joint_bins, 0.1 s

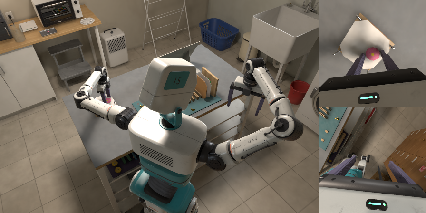R joints -16 138 46 100 140 -98 41, 360 -254 1239, 0 0 -100, 0 -100 0, 128. L joints -13 87 9 73 -92 85 -90, 344 662 907, 0 0 -100, 95 31 0, 64. Torso joints 387. Base. Camera -565 -338 2132, 60 37 -72, 49 -87 -4

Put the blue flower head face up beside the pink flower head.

128 128 128 128 128 128 128 255 128 127 137 129 124 136 128 127 128 128 128 128
